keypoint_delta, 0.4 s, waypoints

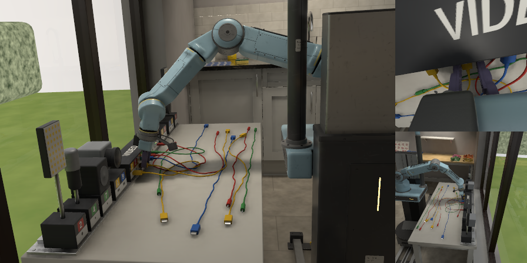R -201 429 1223, -22 98 4, 16 0 99, 26. Base. Camera 469, -2 26 97, 100 6 0

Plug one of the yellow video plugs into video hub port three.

R503488500501499504500499495
